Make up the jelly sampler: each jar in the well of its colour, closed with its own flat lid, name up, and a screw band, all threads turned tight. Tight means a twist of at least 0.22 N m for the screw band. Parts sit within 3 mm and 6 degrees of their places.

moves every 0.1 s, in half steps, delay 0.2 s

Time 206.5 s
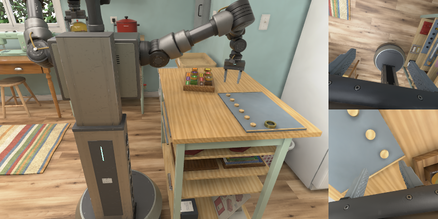C528 R599609535500600500403500525063e576514485 L361550602500600500600500506110e338483542

R536514384498472501500
R536512384499470498500
R535512387499472498500
R535514387499470498500
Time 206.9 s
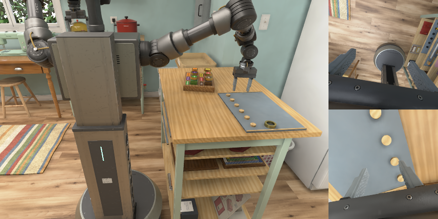C528 R606612512499600500400499506063e572511471 L361550602500600500600500505110e338483542

R535516387500470500500
R536516384500470500500
R537516386500472500500
R536516384497472499500
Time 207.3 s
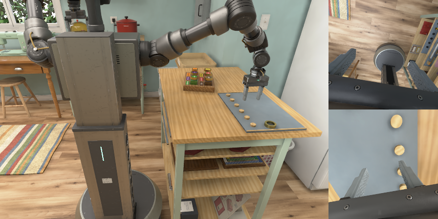C528 R613615489500600501401500486063e568509462 L361550602500600500600500505110e338483542

R535518387497470499500
R534520389499472498500
R529520410500476500500
R522516431500480500500
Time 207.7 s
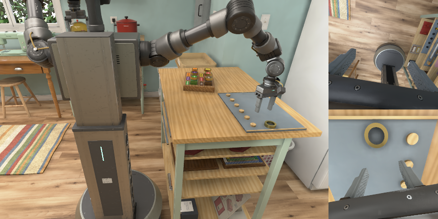C528 R620619467500600500406500467063e567512457 L361550602500600500600500505110e338483542

R511510463
R505502487499496498500
hold
hold
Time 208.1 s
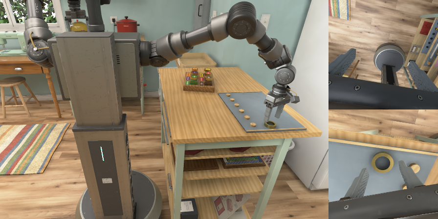C528 R624622455500600500410500456063e568516454 L361550602500600500600500505110e338483542

hold
R502522499
R502542499
R503546501
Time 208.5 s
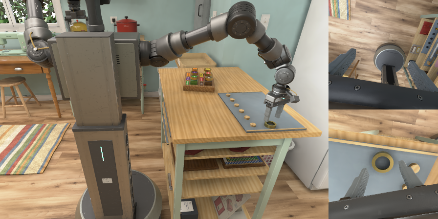C528 R624622455500600500410500456063e568516454 L361550602500600500600500505110e338483542

R502532499
R500516500
R497506499500500500474
R498502501
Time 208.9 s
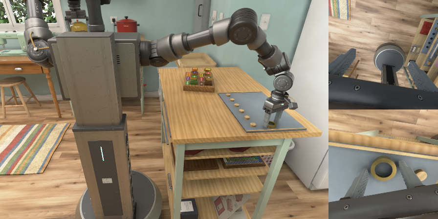C528 R624630455500600500410500456063e570521454 L361550602500600500600500505110e338483542

hold
hold
hold
hold
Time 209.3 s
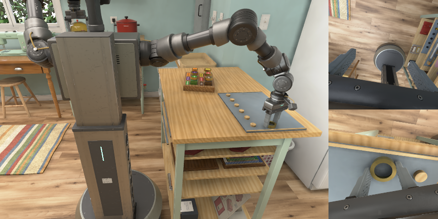C528 R624630455500600500410500456050e571522454 L361550602500600500600500505110e338483542

R500496500
R497472504
R495444512500494500500
R480432541500464500500
R465438573500430500500
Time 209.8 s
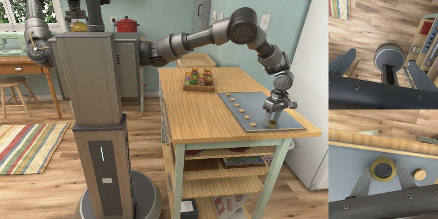C528 R624627455500600500410500456049e570520454 L361550602500600500600500505110e338483542

R455452598500408500500
R452464606500404500500
R450472607501404502500
R449478608501402502500
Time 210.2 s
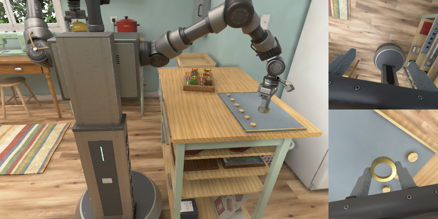C528 R618616470501600500440500420049e566507460 L361550602500600500600500506110e338483542

R450480610501402502500
R451482609500404500500
R451482609500404500500
R449486608501404502500
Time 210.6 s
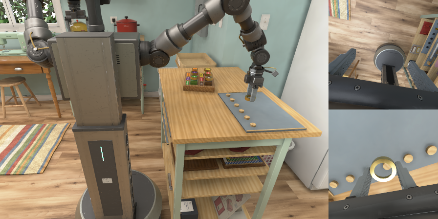C528 R609612489500600499494499400049e563497473 L361550602500600500600500505110e338483542

R450486610501404502500
R450488610501404502500
R450488610501402502500
R451490609501404502500e482486576
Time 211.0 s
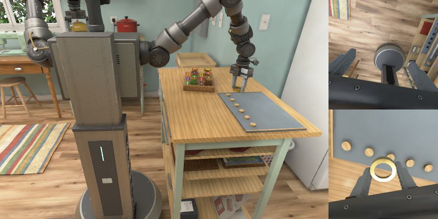C528 R598608513500600499563499422049e561492486 L361550602500600500600500505110e338483542

R450492610501404502500e490496561
R450492610500406500500e505510538
R450492610503404501500e518520527
R451492609503402501500e510516547
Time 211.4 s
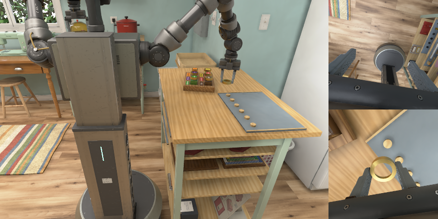C528 R588607534500600499597500477049e558489500 L361551602500600500600500505110e338483542

R451494609501402502500e505518560
R448496611500404500500e498518568
R448496611500404500500e496522569
R450496610500404500500e493522575
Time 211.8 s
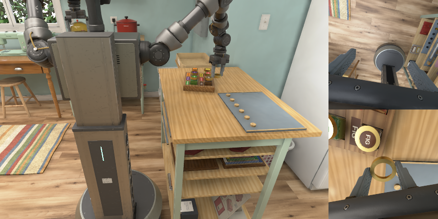C528 R579605556500600499591500542049e560493509 L361550602500600500600500506110e338483542

R450496610501404502500e484520580
R450498610501404502500e478520582
R450500610503404501500e476526581
R450502610503402501500e464522585
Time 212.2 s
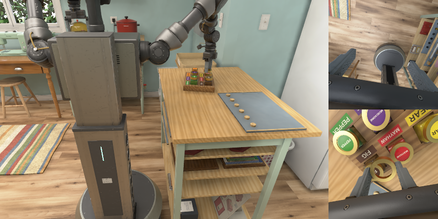C528 R569605578500600499547501588049e558497524 L361550602500600500600500505110e338483542

R450504610500404500500e445516592
R452508606500406500500e434514593
R459514588500418500500
R471516563503436501500
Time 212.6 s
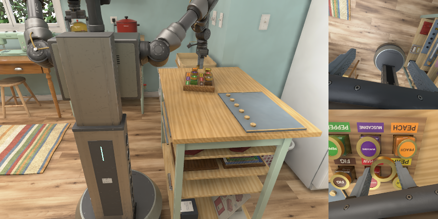C528 R559605599500600499483501599049e551501542 L361550602500600500600500505110e338483542

R483510533503462501500
hold
R502500499
hold
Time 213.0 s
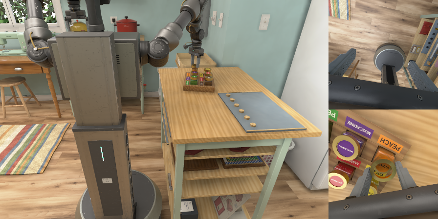C528 R554608611500600500447500585049e542504554 L361551602500600500600500505110e338483542

R500500500
R500504500
R503512501
R504520500
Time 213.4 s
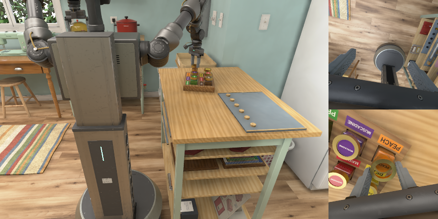C528 R554608611500600500447500585049e542504554 L361550602500600500600500505110e338483542

R503520501
R500518500
R500516500
R499512498500522500500
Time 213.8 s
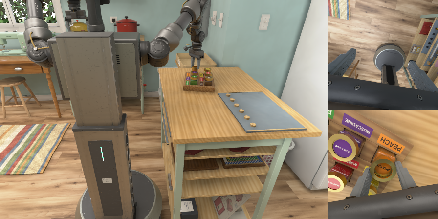C528 R555611611500600500447500585049e542506555 L361550602500600500600500505110e338483542

R500506500500564500500
R502506499500600500500e533526490
R502506499500614500500
R502506499500616500500e537532488
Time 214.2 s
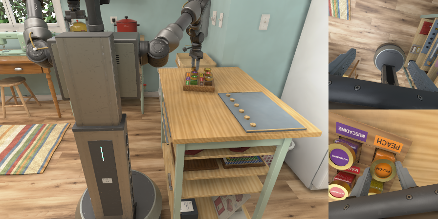C528 R554613611500600500471500596050e543507556 L361550602500600500600500506110e338483542

R502506499500616500500
R503506501500616500500
R503506501500618500500
R503506501500618500500
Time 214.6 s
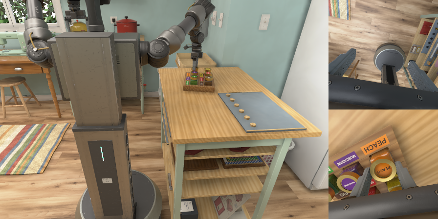C528 R554613611500600500546500589049e550513554 L361550602500600500600500505110e338483542

R503506501502616499500
R503506501502616499500
R503506501500616500500
R503506501500618500500
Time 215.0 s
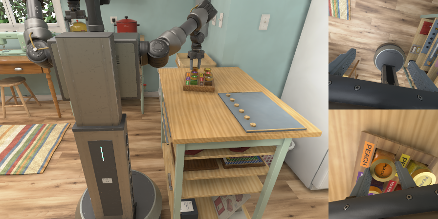C528 R554613611500600500595500531049e553516553 L361550602500600500600500505110e338483542

R503506501500616500500
R503506501502616499500
R503504501499616498500
R503504501499616498500
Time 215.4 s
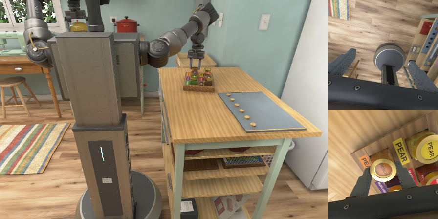C528 R554613611500600500589500455049e556520552 L361550602500600500600500505110e338483542

R503504501500616500500
R503504501500616500500
R503504501500616500500e503506501
R503504501500618500500
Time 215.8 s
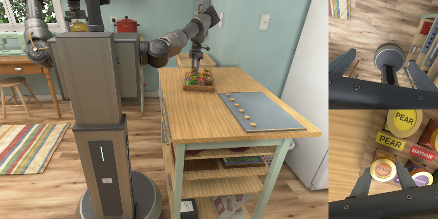C528 R554613611500600500532500405049e558523552 L361550602500600500600500505110e338483542

R504504500499616498500e498498501
R504504500499618498500e498498501
R504504500500616500500e498496501
R503504501500616500500
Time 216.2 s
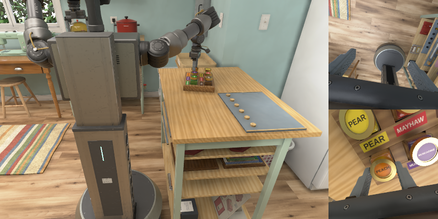C528 R554613611500600500465500406049e558524552 L361550602500600500600500506110e338483542

R502504499500616500500e500502500
R502504499500616500500
R502504499500616500500e498498501
R502504499500616500500
